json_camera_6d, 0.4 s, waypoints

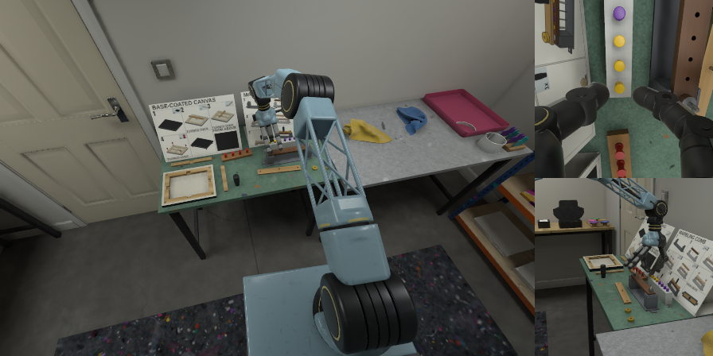R 16 -222 1231, 18 64 75, 18 73 -66, 23, tips 0 -27 176, 30 122 160, 0 19 177, -30 125 156. Camera 955, 0 -60 -80
{"arm": {"position": [0.016, -0.222, 1.231], "rotation": [0.967, -0.254, -0.020, 0.178, 0.729, -0.660], "gripper": 0.023, "thumb": [0.000, -0.027, 0.176], "index": [0.030, 0.122, 0.160], "middle": [0.000, 0.019, 0.177], "ring": [-0.030, 0.125, 0.156]}}

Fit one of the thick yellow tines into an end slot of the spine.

{"arm": {"position": [0.014, -0.223, 1.232], "rotation": [0.958, -0.288, 0.005, 0.221, 0.722, -0.655], "gripper": 0.014, "thumb": [0.000, -0.024, 0.176], "index": [0.030, 0.125, 0.157], "middle": [0.000, 0.019, 0.178], "ring": [-0.030, 0.124, 0.156]}}
